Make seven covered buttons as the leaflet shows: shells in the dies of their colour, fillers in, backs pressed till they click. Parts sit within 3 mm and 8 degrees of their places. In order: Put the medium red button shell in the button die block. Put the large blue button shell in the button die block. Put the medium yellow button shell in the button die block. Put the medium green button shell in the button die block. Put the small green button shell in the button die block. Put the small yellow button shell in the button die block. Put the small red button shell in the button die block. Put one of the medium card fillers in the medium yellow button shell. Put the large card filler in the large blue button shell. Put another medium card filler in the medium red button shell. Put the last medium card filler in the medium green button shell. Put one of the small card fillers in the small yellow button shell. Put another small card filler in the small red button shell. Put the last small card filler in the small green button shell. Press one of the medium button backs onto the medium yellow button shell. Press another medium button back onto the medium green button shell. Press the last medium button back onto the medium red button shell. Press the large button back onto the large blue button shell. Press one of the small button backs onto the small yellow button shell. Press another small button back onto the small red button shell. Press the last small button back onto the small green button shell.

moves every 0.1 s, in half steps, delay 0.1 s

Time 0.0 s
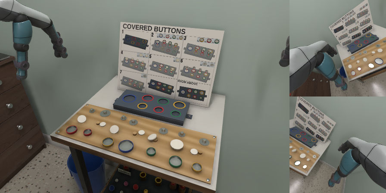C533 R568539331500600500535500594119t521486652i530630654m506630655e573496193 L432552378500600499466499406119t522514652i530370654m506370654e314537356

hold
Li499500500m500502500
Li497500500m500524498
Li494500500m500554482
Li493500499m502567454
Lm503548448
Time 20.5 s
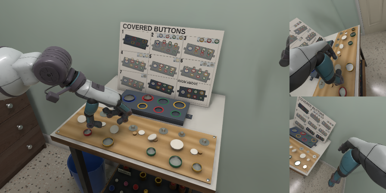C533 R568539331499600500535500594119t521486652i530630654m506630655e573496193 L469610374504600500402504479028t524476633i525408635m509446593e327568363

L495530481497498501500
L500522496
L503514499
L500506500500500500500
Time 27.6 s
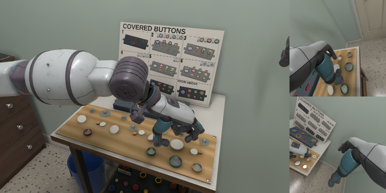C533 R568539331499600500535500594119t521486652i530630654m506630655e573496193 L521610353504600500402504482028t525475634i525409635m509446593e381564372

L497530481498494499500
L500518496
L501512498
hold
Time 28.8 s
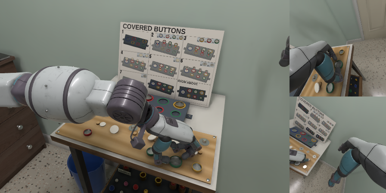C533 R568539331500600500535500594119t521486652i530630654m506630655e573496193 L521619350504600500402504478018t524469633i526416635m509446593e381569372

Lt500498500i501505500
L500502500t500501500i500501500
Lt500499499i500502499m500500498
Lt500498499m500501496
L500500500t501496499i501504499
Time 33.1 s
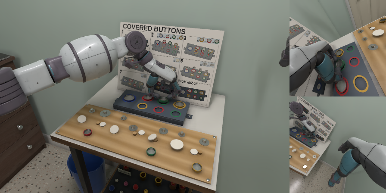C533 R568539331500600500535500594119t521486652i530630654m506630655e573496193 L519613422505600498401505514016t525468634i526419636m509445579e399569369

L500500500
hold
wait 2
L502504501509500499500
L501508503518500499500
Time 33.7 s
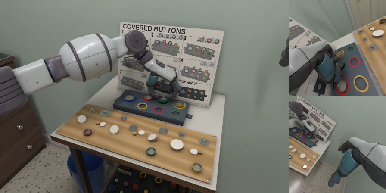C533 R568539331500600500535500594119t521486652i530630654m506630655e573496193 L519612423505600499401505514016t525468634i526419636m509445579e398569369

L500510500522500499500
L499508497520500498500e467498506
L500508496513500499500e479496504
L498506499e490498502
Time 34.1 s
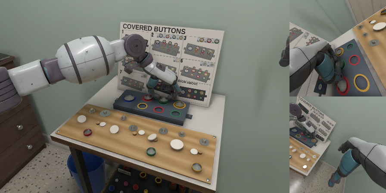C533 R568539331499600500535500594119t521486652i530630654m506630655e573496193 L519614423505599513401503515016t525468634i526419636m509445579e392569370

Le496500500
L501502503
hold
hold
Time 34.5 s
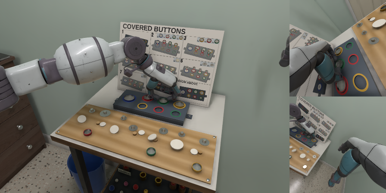C533 R568539331500600500535500594119t521486652i530630654m506630655e573496193 L519615423505599514401503515016t525468634i526419636m509445579e392569370

L500500500500498500500t500497499i500504499m500499499
L501498498500494500500t500499500i500501500m500499500
L499486497498492499500t500501500i500499500m500501500
L496474489496492498500m500501501
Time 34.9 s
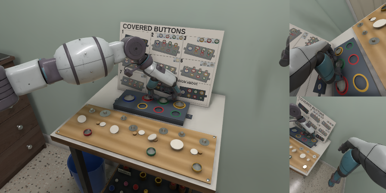C533 R568539331500600500535500594119t521486652i530630654m506630655e573496193 L519615423505599514401503512016t525468634i526419636m509444579e392568371

L491466466496490498500t500502500i500498500
L483468438494488499500t500504500i500495500m500501505
L477478412494486499500t500502499m500500507e431482508
L473492395494486499500i499497499m500500508e428488506
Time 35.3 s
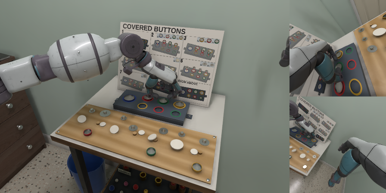C533 R568539331499600500535500594119t521486652i530630654m506630655e573496193 L517609414505599511400504505020t525471634i526415636m509446582e382565372

L471500385494488499500m500500508e431492503
L471502385492488499500t499499500e436496501
L471500385492488499500m500500504e445494501
L471502385492488499500t500499500e452496499
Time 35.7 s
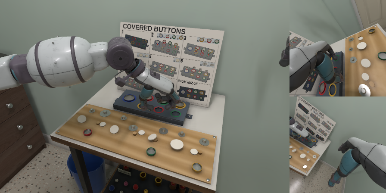C533 R568539331499600500535500594119t521486652i530630654m506630655e573496193 L511608391505600508400505495021t524471633i525413635m509446591e369563373

L473500386492486499500e466496498
L474502389492486499500e470498498
L477514401491488501500
L483524423491488501500
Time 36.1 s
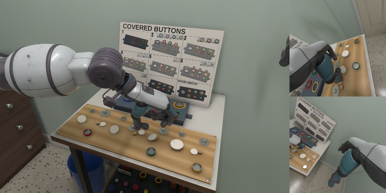C533 R568539331499600500535500594119t521486652i530630654m506630655e573496193 L505609368505600504401506485020t524470633i525413635m509446593e362563372

L490532452494490499500
L496530479496492500500
L498524495
L501512498
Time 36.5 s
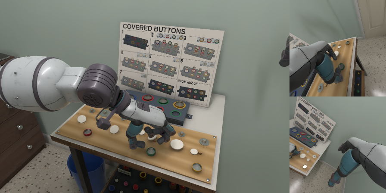C533 R568539331499600500535500594119t521486652i530630654m506630655e573496193 L503614359505600501403505478020t524470633i525413635m509446593e362567372

L500506500
hold
hold
hold
L500510500t500497500i501503500
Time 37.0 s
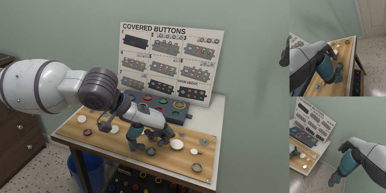C533 R568539331500600500535500594119t521486652i530630654m506630655e573496193 L503615359505600500403505478020t524470633i525413635m509446593e362568372

L501518498t500495500i501505500
L501520498e498506499
L500514500i500505500e498502499
Li500505500
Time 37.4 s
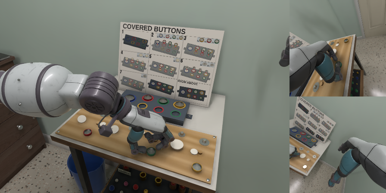C533 R568539331500600500535500594119t521486652i530630654m506630655e573496193 L503619359505600500403505478013t524466633i526419635m509446593e362569372

L500504500t500499500i500505500
Lt500498500i501505500
Lt500497500i500502500
Lt500500499
Lt500498498i500503498m500500497
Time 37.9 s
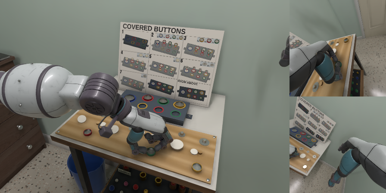C533 R568539331500600500535500594119t521486652i530630654m506630655e573496193 L503619359505600500403505478010t524465634i526422636m509446593e362569371

L500500500m500501496
L500488500t500496499i501504498
L499474502500502500500i501505498m500500496
L501454507500504500500m500500496
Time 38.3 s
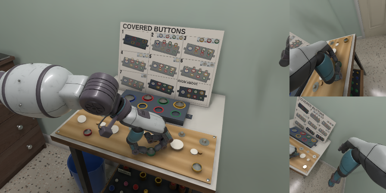C533 R568539331500600500535500594119t521486652i530630654m506630655e573496193 L503618359505600500403505478009t524464633i526422635m509447589e362568372

L508442517500506500500m500500496
L523448543m500500496e520468504
L539466567498504499500e535476504
L548488581498504499500m500500496e542492503
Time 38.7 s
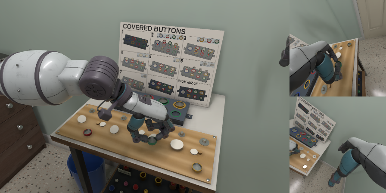C533 R568539331500600500535500594119t521486652i530630654m506630655e573496193 L506608365505600500402505481010t524465633i526423635m509446584e365563372

L551496585500506500500e549502502
L551500585e556504500
L551500585501504498500m500498498e559504499
L550500587501504498500e560504497
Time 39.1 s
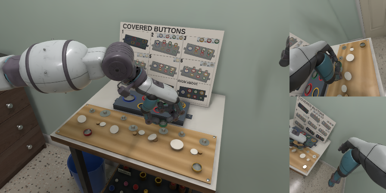C533 R568539331500600500535500594119t521486652i530630654m506630655e573496193 L517607382505600499401504485010t524465633i526423635m509446580e376563373

L549502584503504499500e565506495
L545510573503504499500e561510494
L537520557503504499500e551514493
L524528536503504499500e533516494
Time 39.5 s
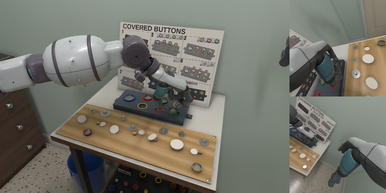C533 R568539331500600500535500594119t521486652i530630654m506630655e573496193 L526608398505600499401505488011t524465633i526423635m509445579e389565371

L512526518
L504518506
L499510502500500500500
hold
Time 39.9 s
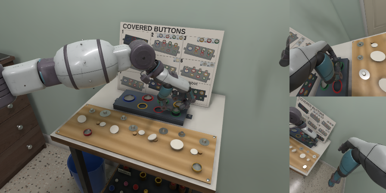C533 R568539331500600500535500594119t521486652i530630654m506630655e573496193 L529612402505600500401505490011t524465633i526423635m509445579e391567371

L500502500
hold
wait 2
L502504501
L502508501
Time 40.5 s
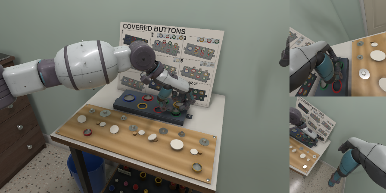C533 R568539331500600500535500594119t521486652i530630654m506630655e573496193 L529613402505600499401505490011t524465633i526423635m509445579e391567371

L502512501
L500512500
L500510500
L500506500
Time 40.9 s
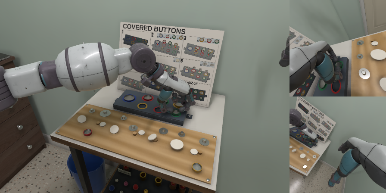C533 R568539331500600500535500594119t521486652i530630654m506630655e573496193 L529615402505600499401505490011t524465633i526423635m509445579e392569371

L500504500
hold
hold
hold
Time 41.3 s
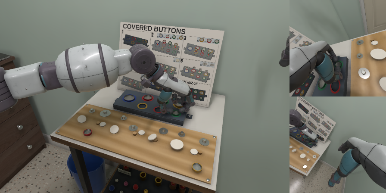C533 R568539331500600500535500594119t521486652i530630654m506630655e573496193 L529615402505600499401505490011t524465633i526423635m509445579e391569370

L500500500500498500500i501503499
L500498500500494500500t500499500i500501500
L500488500t500501500i500499500
L501474494500496500500
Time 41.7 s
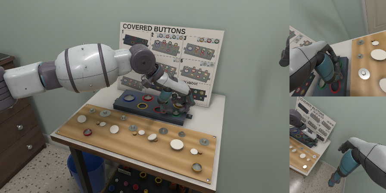C533 R568539331500600500535500594119t521486652i530630654m506630655e573496193 L529615402505600499401505487011t524465633i527423635m509445579e391568371

L501466472t500502500i500498500
L503466447500496500500t500504500i499494500m500501506e485470504
L508476421t500506500i499492500m500502509
L511488403500496500500t500504500m500502509
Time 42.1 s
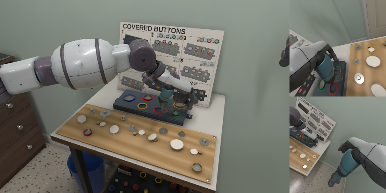C533 R568539331499600500535500594119t521486652i530630654m506630655e573496193 L529608392505600500401505485017t524469633i526417635m509446584e389564371

L513500394500496500500t500501500m500500507
L513500394500496500500m500499505e500490500
L513500394e509488499
L515498393500498500500e516490498
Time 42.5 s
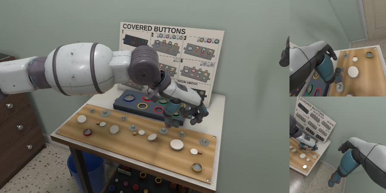C533 R568539331499600500535500594119t521486652i530630654m506630655e573496193 L532608371505600500402505482020t524470633i525414635m509446592e389562371

L513502393500496500500m500500501e523496497
L514504397498496499500e526496496
L510514411497496501500
L510524430
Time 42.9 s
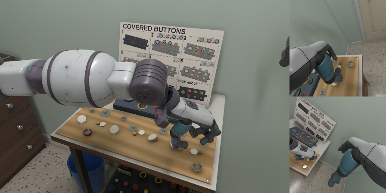C533 R568539331500600500535500594119t521486652i530630654m506630655e573496193 L535609350505600500402505479020t524470633i525414635m509446593e394561371

L507530457500498500500
L503530482500498500500
L501522494
L500512500
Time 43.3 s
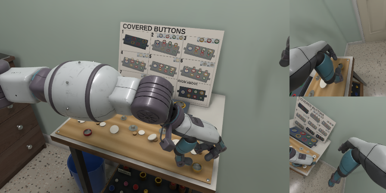C533 R568539331500600500535500594119t521486652i530630654m506630655e573496193 L536615344505600500403505478020t524470633i525414635m509446593e396565370

hold
L500502500
hold
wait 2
L500508500t500496500i500504500
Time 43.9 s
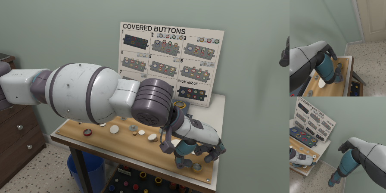C533 R568539331500600500535500594119t521486652i530630654m506630655e573496193 L536616344505600500403505478020t524470633i525414635m509446593e396565370

L500518500t500495500i500505500
L500520500i500505500
L500512500i501505500
L500506500i501505500
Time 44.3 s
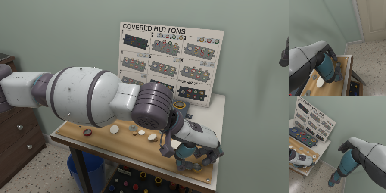C533 R568539331500600500535500594119t521486652i530630654m506630655e573496193 L536619344505600500403505478012t524465633i526419635m509446593e396567370

Lt500498500i501505500
L500502500t500497500i500505500
Lt500501499i500501499
Lt500499498i500503498m500500499
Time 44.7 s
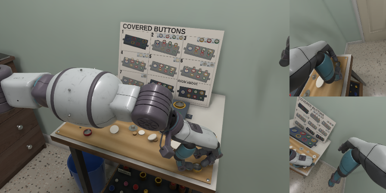C533 R568539331500600500535500594119t521486652i530630654m506630655e573496193 L536619344505600500403505478010t524465634i526423636m509446593e396567370

Lt501497498i501504497m500501496
L500498500i501503499
L498486499t500496499i501504499m500500496e499484502
L497470501m500500496
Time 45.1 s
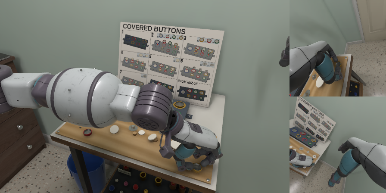C533 R568539331500600500535500594119t521486652i530630654m506630655e573496193 L535618344505600500403505478010t525465633i527423636m509447589e396567370

L492450509500502500500m500500496
L483440523500504500500i500505498m500500496
L468450554500504500500
L455472581500504500500m500500496e444484509
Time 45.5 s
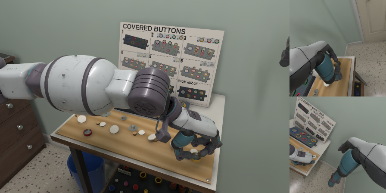C533 R568539331499600500535500594119t521486652i530630654m506630655e573496193 L532608349505600500402505480010t524465633i526423636m509446584e392561371

L448490597500504500500e438492508
L449496600500504500500e439500506
L449500600500504500500m500499498e439508505
L447500599500504500500e446506503
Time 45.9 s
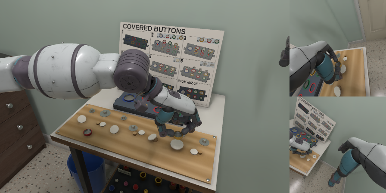C533 R568539331499600500535500594119t521486652i530630654m506630655e573496193 L522606369505600500402505483010t524465633i526423636m509446580e379561372

L447500599e452508501
L448500597499504502500m500499499e459508500
L448500597e461508499
L447502599500504500500e468510499
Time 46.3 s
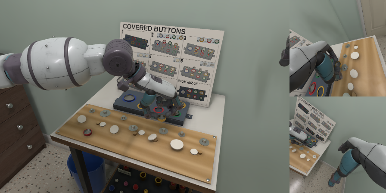C533 R568539331500600500535500594119t521486652i530630654m506630655e573496193 L511606389505600500401505486011t524465633i526423636m509445579e370562373

L447500599e472510499
L448500597500504500500e477506499
L454510583
L465518568502504501500
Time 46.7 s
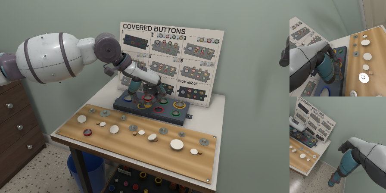C533 R568539331500600500535500594119t521486652i530630654m506630655e573496193 L500607408505600499401505488011t524465633i526423636m509445579e365565372

L479524543
L490526524
L497520507
L499512502
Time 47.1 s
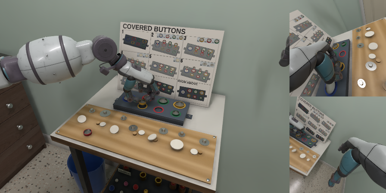C533 R568539331500600500535500594119t521486652i530630654m506630655e573496193 L497612414505600500401505490011t524465633i526423636m509445579e364568372

hold
hold
hold
L500506500
L500510500
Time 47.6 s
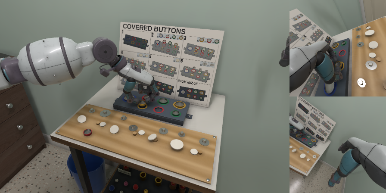C533 R568539331500600500535500594119t521486652i530630654m506630655e573496193 L497612414505600500401505490011t524465633i526423636m509445579e364568372

L500514500
L500512500
L500510500
L500506500
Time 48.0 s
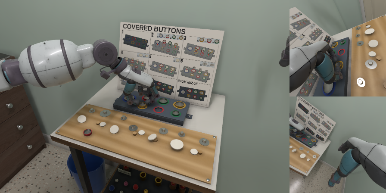C533 R568539331500600500535500594119t521486652i530630654m506630655e573496193 L497615414505600500401505490011t524465633i526423636m509445579e364570372

hold
hold
L500500500500498500500t500498499i501504498
L500498500500496500500t500499500i500501500
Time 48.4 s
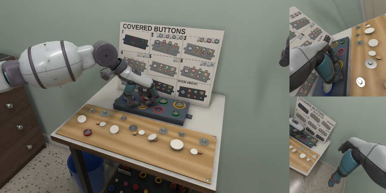C533 R568539331500600500535500594119t521486652i530630654m506630655e573496193 L497615414505600500401505489011t524465633i526423636m509445579e364570372

L498486499500496500500t500501500i500499500e497488501
L495474496500496500500e491480501
L476464485t500502500i500498500e468476499
L454468470500496500500t500504500i499494500m500501506
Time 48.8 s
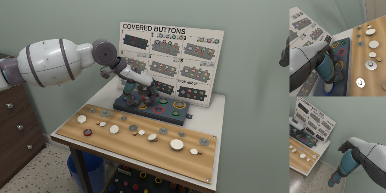C533 R568539331500600500535500594119t521486652i530630654m506630655e573496193 L497612414505600500401505487012t524465633i526422636m509445579e361566372

L430478455t500507500i499492499m500500507
L418490443498496499500t500504500m500500507
L411500438498496499500t500501500m500500507e398496478
L411500438m500500506e400492475
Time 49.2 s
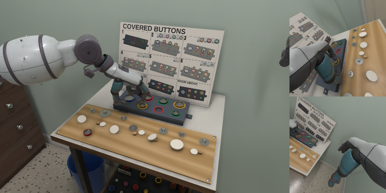C533 R568539331499600500535500594119t521486652i530630654m506630655e573496193 L482608404506600501401506484021t524471633i525414635m509445586e343565369

L413500439497498501500m500501505e404496470
L411502438497496501500e406498466
L410502440e405496462
L412504441499496502500e409496459
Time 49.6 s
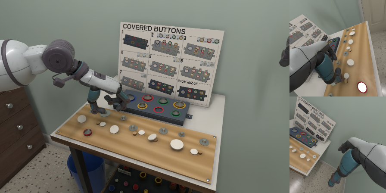C533 R568539331499600500535500594119t521486652i530630654m506630655e573496193 L464608392506600501402506481020t524470633i525414635m509446592e323564362

L424512448e423500461
L442526458497496501500e441506466
L465534474
L485530489
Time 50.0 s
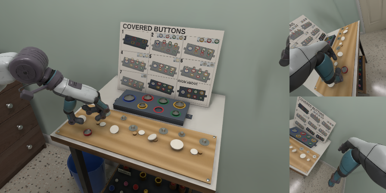C533 R568539331499600500535500594119t521486652i530630654m506630655e573496193 L450612381506600501403506478020t524470633i525414635m509446592e309565355

L497522497m499499501
L501512498
L502504501
L500502500
